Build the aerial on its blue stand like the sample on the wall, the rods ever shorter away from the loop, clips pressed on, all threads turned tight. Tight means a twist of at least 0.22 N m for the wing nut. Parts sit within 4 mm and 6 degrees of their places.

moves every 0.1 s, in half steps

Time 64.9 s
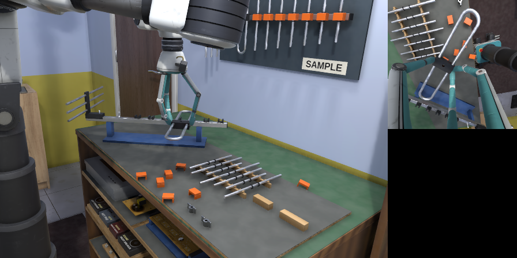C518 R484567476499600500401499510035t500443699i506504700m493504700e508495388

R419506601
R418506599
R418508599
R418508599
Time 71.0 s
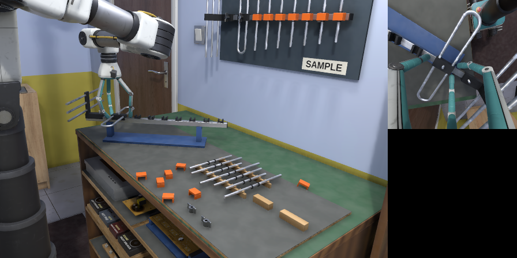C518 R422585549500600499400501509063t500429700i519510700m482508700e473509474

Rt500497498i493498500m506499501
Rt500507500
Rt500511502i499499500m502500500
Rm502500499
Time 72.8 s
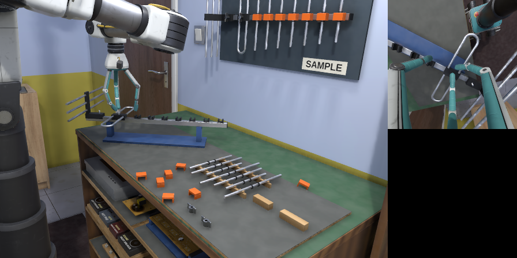C518 R430576542500600499401500516051t500435700i513507699m487508699e482505467

R534508472500510500500
R544508463500512500500
R545510461499512498500
R557514449499514498500
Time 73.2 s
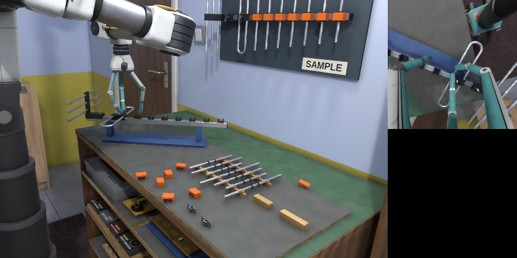C518 R437577537500600499402500522051t500435700i513507699m487508699e488506460

R575520434499518498500
R592522423500522500500
R597522419500522500500
R596522417500522500500
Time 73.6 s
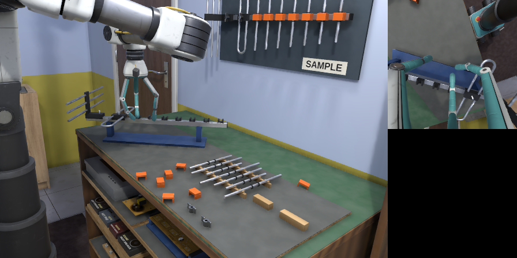C518 R453580524500600499406500534051t500435700i513507699m487508699e497507444

R593524418500522500500
R594524418499522498500
R595522420499522498500e531490393
R595522420499522498500
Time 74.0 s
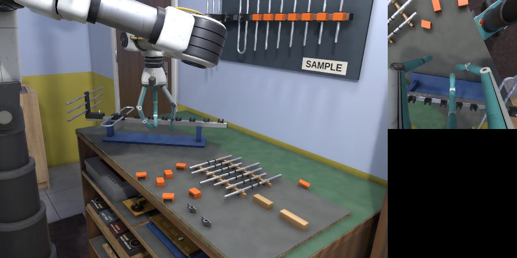C518 R471584509500600500411500546051t500435700i513507699m487508699e504508424

R595522420500522500500
R594524418500522500500
R594524418500522500500
R594522418499522498500
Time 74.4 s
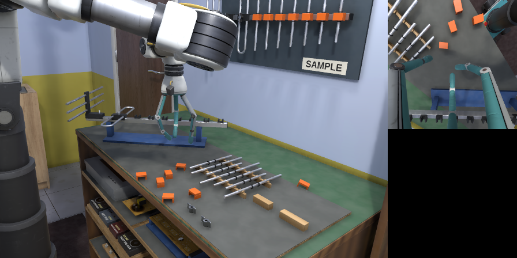C518 R488588494500600500419500558051t500435700i513507699m487508699e506507405

R595522420499522498500
R595522420499522498500
R595522420500522500500e494482419
R595522420500522500500e492482424
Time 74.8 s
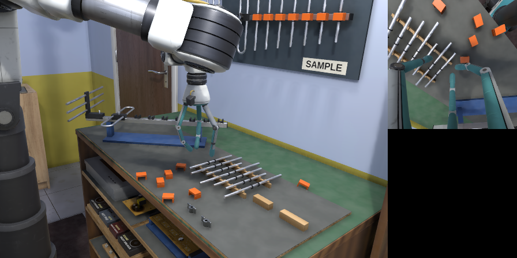C518 R506592479500600500427500569051t500435700i513507699m487508699e506505389

R595522420500522500500e491482433
R591522421499522498500e489486440
R587522425499520498500e489486444
R565522442499516498500
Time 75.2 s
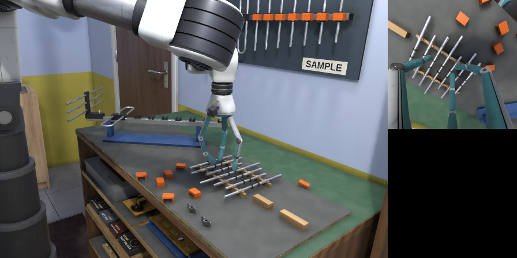C518 R523596465500600500437500578051t500435700i513507699m487508699e504502378

R545522461500510500500
R521516481
hold
hold
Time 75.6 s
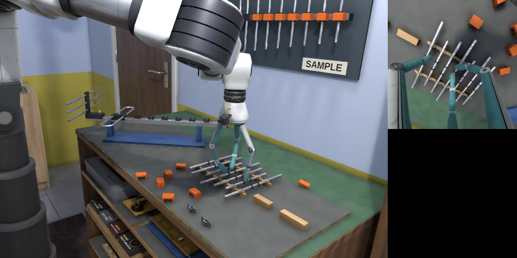C518 R529599460499600500441500581051t500435700i513507699m487508699e503502375

hold
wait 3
R496498501
hold
hold
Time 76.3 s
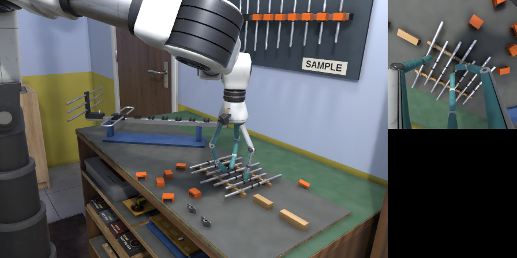C518 R529598460500600500441500581051t500435700i513507699m487508699e503502375

hold
Rt500513500i509505500m490505500
Rt500519500i513507502m487507502
Rt500518499i516509503m484509503
Rt500517499i516509502m484509502
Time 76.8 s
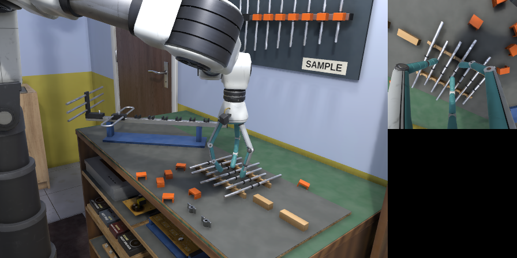C518 R529598460500600500441500581058t500453699i525514701m474515701e503502375

Rt500514500i515509502m484509502
Rt500512500i514508500m486508500
Rt500512500i513508500m487508500
Rt500512499i511507498m489507498
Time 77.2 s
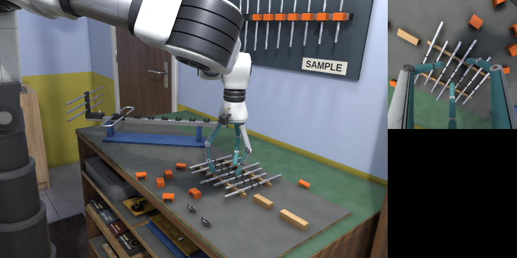C518 R529598460500600500441500581075t500470699i543525702m456525702e503502375

Rt500512499i511507498m489507498
Rt500512499i511506498m490506498
Rt500511499i508505498
Rt500511499m496502499
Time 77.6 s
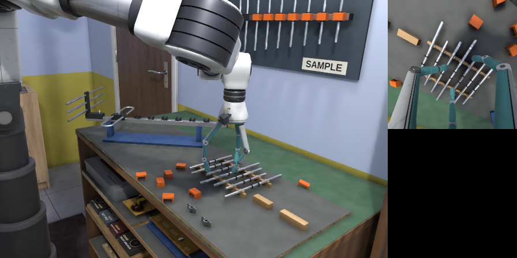C518 R529598460500600500441500581084t500486698i556533700m443533700e503502375

Rt500511498
Rt500507501
Rt500511497
Rt500512497
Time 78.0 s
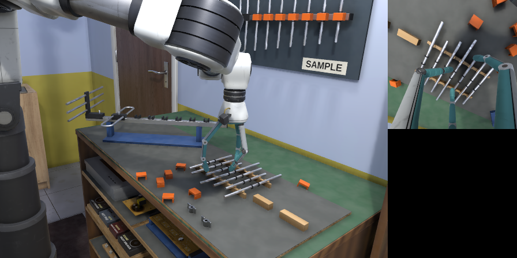C518 R529598460500600500441500581078t500498697i558534699m442534700e503502375

hold
hold
hold
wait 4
R499518496
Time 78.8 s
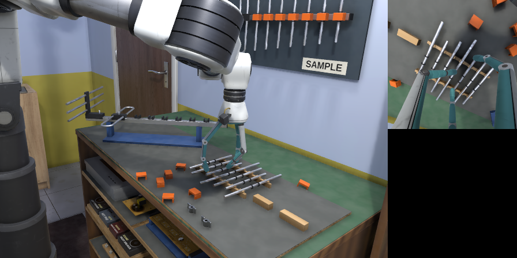C518 R529598460500600500441500581082t500507694i558534699m442534700e503502375

R502532493499502498500
R501542491
R500538496
R497524499
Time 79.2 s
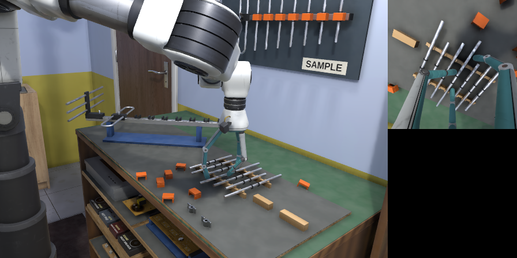C518 R530604459500600499441501581082t500507694i558534699m442534700e502504376

R496510501
hold
hold
hold
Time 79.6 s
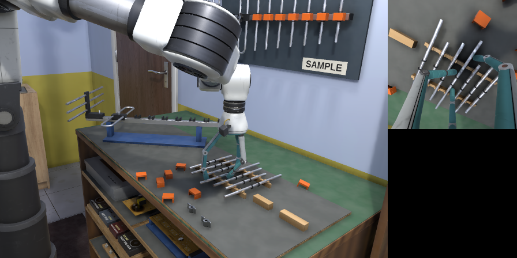C518 R529606459500600500441501581082t500507694i558534699m442534700e502505376

Rt500509495i491495500m508495500
hold
Rt500509495i492495500m507496500
Rt500509495i496496501m506496500
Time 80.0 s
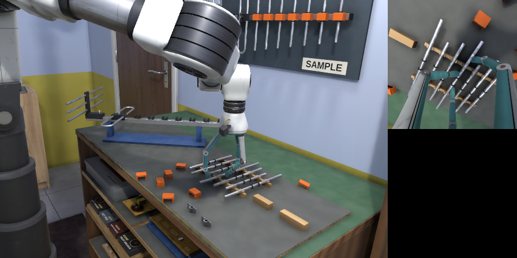C518 R529606459500600500441501581077t500515690i550530699m448531700e502505376

Ri494494501m508495500
Ri494493500m508493500
Ri494492500m507492500
Rt500506496i495491500m506491500
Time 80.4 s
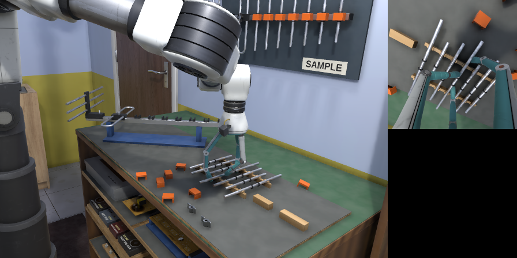C518 R529606459500600500442501581074t500517688i549529700m452530700e502505376

Ri495490500m504490500
hold
hold
R496478501
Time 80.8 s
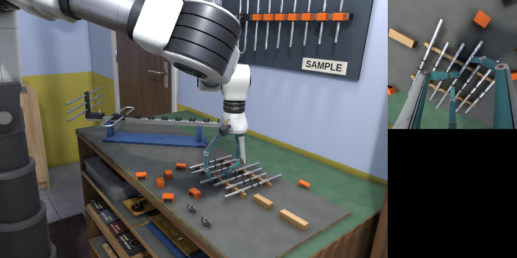C518 R529606459500600499441501581073t500516688i549528700m452528700e502505376

R492456507500498500500
R472440528502492499500
R448442553500484500500
R428452574500478500500
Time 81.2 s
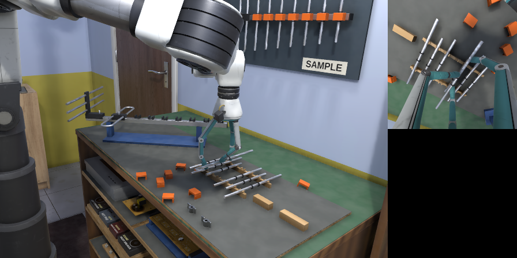C518 R524596465501600500437500577073t500516688i549528700m452528700e503503377

R420458585498474501500e516496558
R419462588500474500500e516498567
R417464589500474500500e514498568
R416466587501474502500e511500573
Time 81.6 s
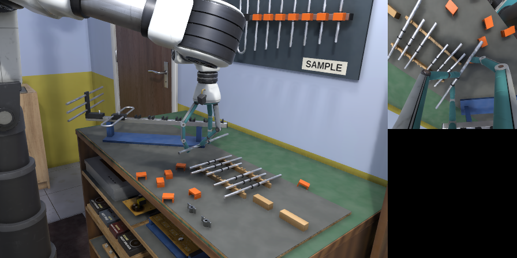C518 R510589481501600500425500566073t500516688i549528700m452528700e506503388

R416466587501474502500
R416466587500474500500
R416466587500474500500
R417470589500474500500
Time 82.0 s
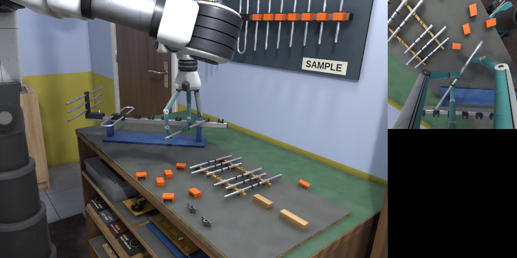C518 R495583496500600500415500553073t500516688i549528700m452528700e507503404

R417474589500474500500
R415482589500474500500e489496599
R413488590500474500500
R414490592500474500500
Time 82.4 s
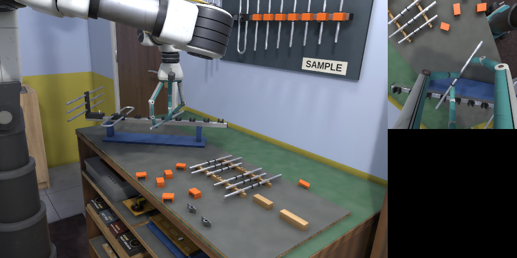C518 R480579513500600500408500539073t500516688i549528700m452528700e505503422

R413492590500474500500
R413494590502474499500
R413496590503474501500
R417498589503474501500
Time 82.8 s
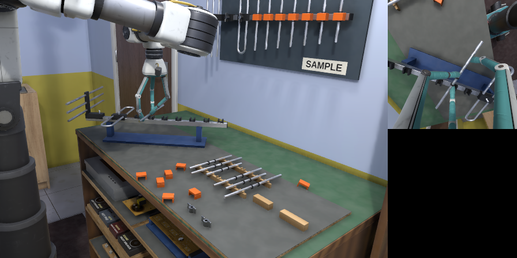C518 R465578529500600500403500523073t500516688i549528700m452528700e499504441

R423500582502476499500
R441508562502482499500
R460514540502488499500
R481514516
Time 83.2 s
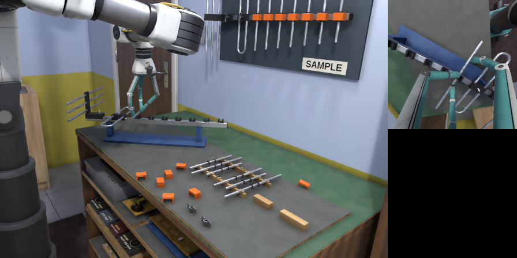C518 R456579540500600500401500512073t500516688i549528700m452528700e492504454

R491508506
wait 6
R497502499
hold
hold
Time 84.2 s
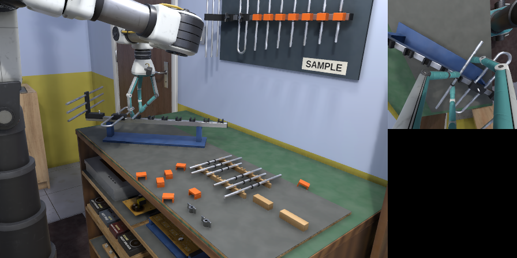C518 R455580540500600501401500512073t500516688i549528700m452528700e492505455

R487510501
R479518502
R475524503e492504512
R482524503
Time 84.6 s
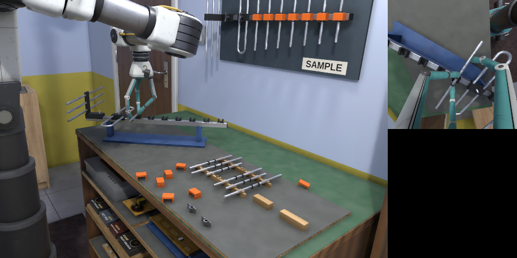C518 R453582540500600501401500512073t500516688i549528700m452528700e491506456

R488524503
R494522500
R497516499
hold
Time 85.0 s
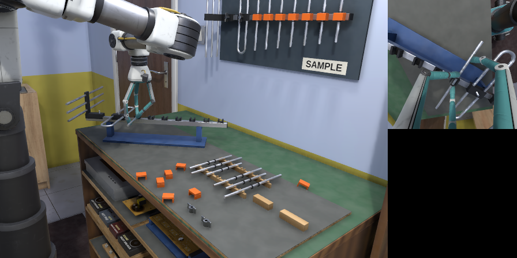C518 R452586540500600501401500512073t500516688i549528700m452528700e490507456

hold
hold
hold
Rt500491505
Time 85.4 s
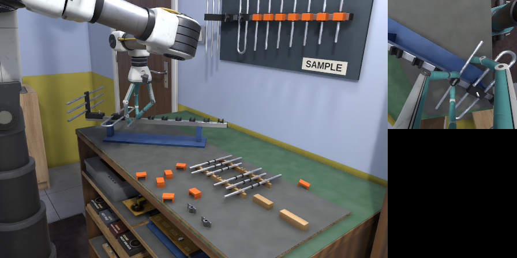C518 R452586540500600501401500512073t500516688i549528700m452528700e490507456

hold
Rt500491505i496493500
Rt500491504i498497500m503495500
Rt500491504i500499500m502496500
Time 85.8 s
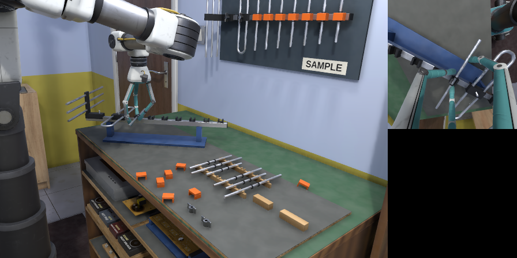C518 R451586540500600501401500512061t500503695i547524700m452526700e490508456

Rt500490504m501496500
Rt500491504
hold
hold
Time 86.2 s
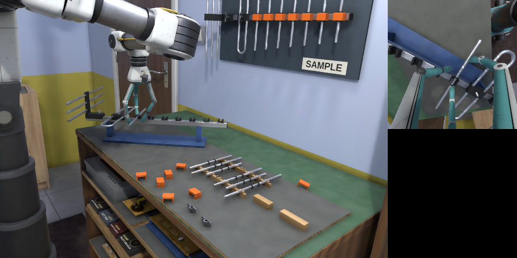C518 R451586540500600501401500512065t500493699i548525700m451527700e490508456

R492500501497500499500
R482496503
R482474503t500498501
R490452497
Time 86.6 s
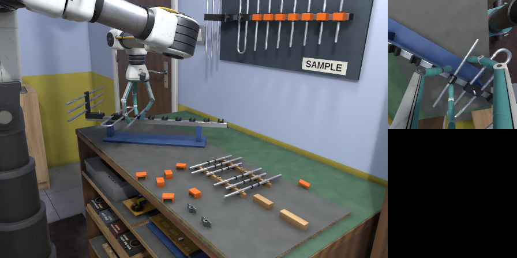C518 R449584540500600500401500512063t500491700i547523700m452523700e489507458

R519448473500508500500t500499500
R535466458500510500500t500502500
R531486464
Rt500502500
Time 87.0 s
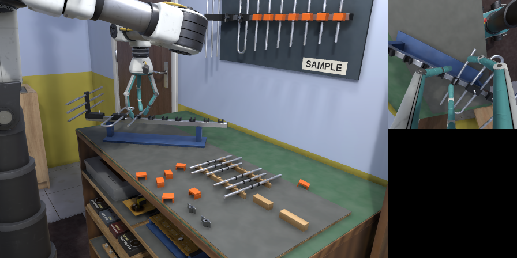C518 R455578534500600500401500516062t500493700i547523700m453523700e494504452

hold
hold
R507502491500502500500
R520502475500506500500
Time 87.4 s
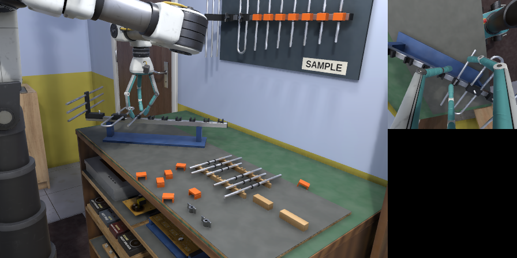C518 R455578534500600500401500517062t500493700i547523700m453523700e494504452

R534504461500510500500
R540504454500512500500
R536504460500510500500
R531504464500508500500
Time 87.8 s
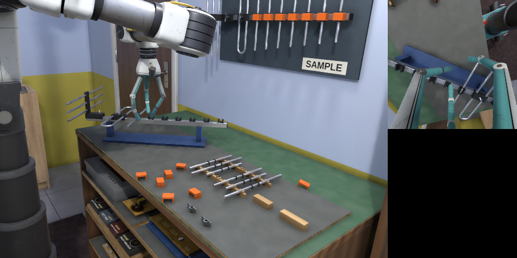C518 R462578526500600500403500523062t500493700i547523700m453523700e499504443

R543510451499512498500
R563516430499518498500
R580520413498522501500
R584520409500522500500
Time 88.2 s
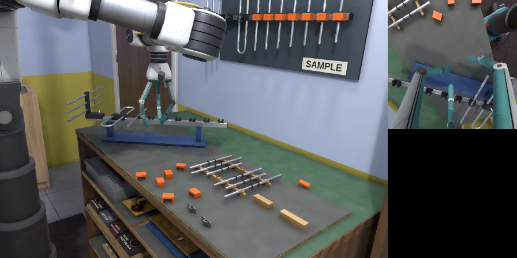C518 R474581514500600500406500534062t500493700i547523700m453523700e503505429

R584520409500520500500
R584520409499520498500e518490394
R584522407498522501500
R584520409498522501500
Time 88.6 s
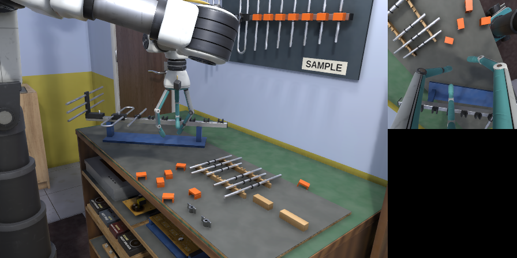C518 R488584499500600500410500544062t500493700i547523700m453523700e507504410

R584522407500522500500
R584520409499522498500
R584522407499522498500
R584522409499522498500
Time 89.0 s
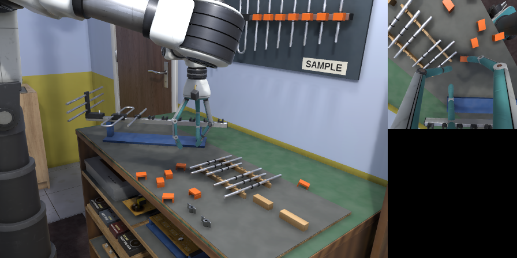C518 R504587482500600500417500556062t500493700i547523700m453523700e506503392

R584522409500522500500e488480415
R584520409500522500500
R584520409499520498500
R584522407499522498500
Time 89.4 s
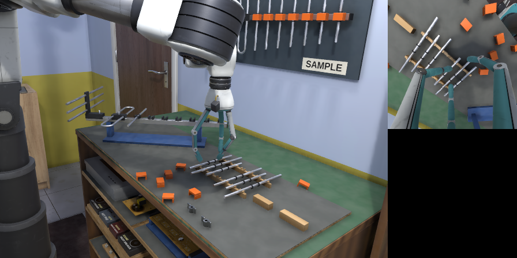C518 R521592464500600500426500568062t500493700i547523700m453523700e504500377

R584522409499522498500
R584520409500522500500
R581520412500520500500
R577520416500518500500
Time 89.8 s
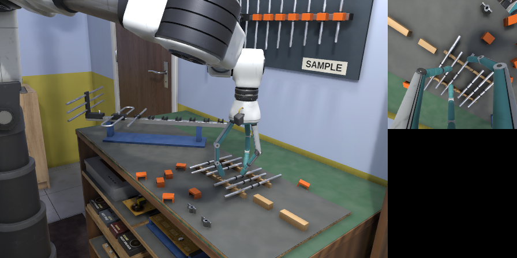C518 R537595447500600500436500577062t500493700i547523700m453523700e501498367

R557522437499514498500
R537522457499510498500
R518514480499506498500
hold
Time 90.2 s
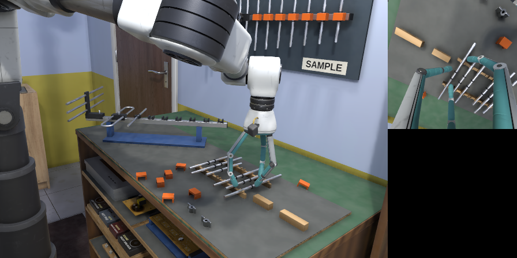C518 R544599440500600500441500581062t500493700i547523700m453523700e499498364

R499500498
hold
hold
Rt500510497i507509500m493509500
hold
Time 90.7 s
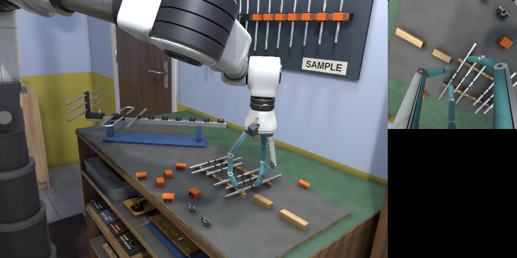C518 R544599440500600500441500581065t500499698i551527700m449527700e499498364

Rt500510496i507508499m493508499
Rt500505497i506504499m494504499
Rt500504497
Rt500503498
hold
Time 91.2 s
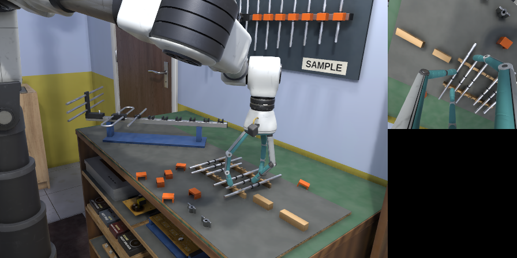C518 R544599440500600500441500581081t500507694i558534699m442533699e499498364

hold
hold
R496516500e503496503
R493532498e502504506
R495540498
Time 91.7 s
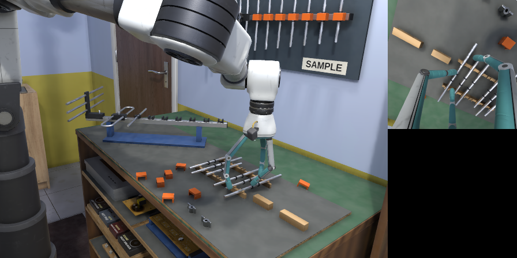C518 R544602440500600500441500581082t500508694i558534699m442533699e500498364

R495536498
R496524500
hold
hold
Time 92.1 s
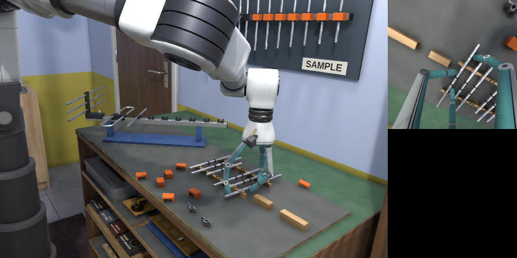C518 R543606440500600500441500581082t500508694i558534699m442533699e500500365

hold
Rt500509495i491495500m509495500
hold
Rt500509495i492495500
Rt500509495i496497501m505497501
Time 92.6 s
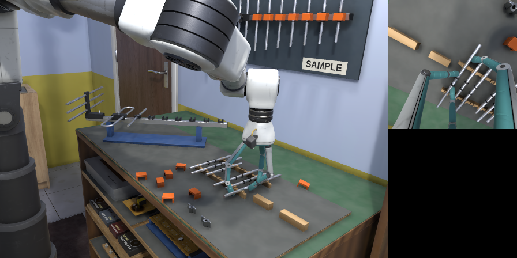C518 R543606439500600500441500581075t500514690i551530699m449530699e499500365

Ri494495501m506495501
Ri493494500
Ri493492500m506493500
Ri495492500m505492500
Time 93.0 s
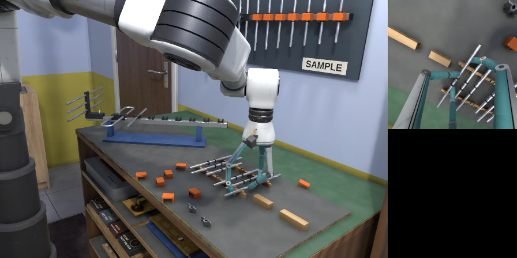C518 R543606439500600500441500581073t500516689i548529700m451529700e499500365

Ri496491500m504491500
hold
hold
R496478501
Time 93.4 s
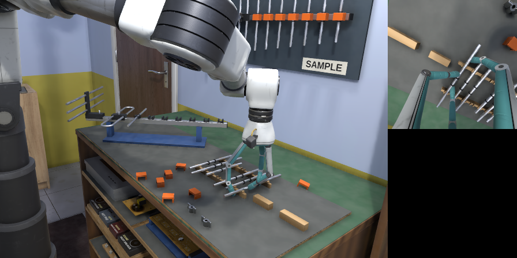C518 R543606439500600500441500581072t500515689i549528700m451528700e500500365

R492454507500498500500
R473442534500492500500
R451448560500486500500
R432460585500480500500
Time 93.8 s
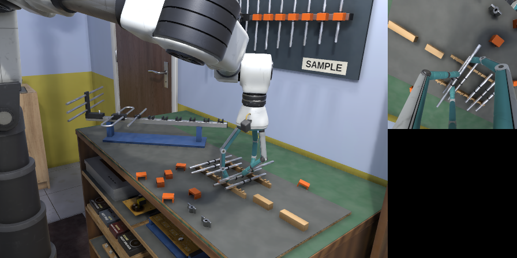C518 R538596446500600500437500577073t500515689i549528700m451528700e500498366

R426466596500478500500
R423472599498476501500e520504557
R423474599498476501500e520504563
R422474597500476500500e519504565
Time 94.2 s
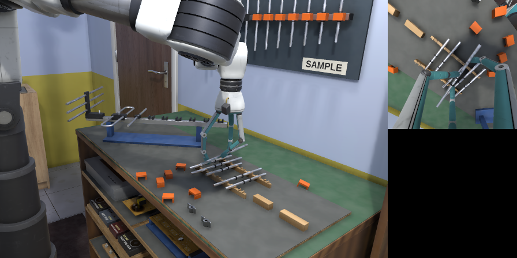C518 R526592462500600500427500569073t500515689i549528700m451528700e504499376

R422474597500476500500e517508571
R422474597500476500500e516506573
R423474599501476502500
R422474597501476502500
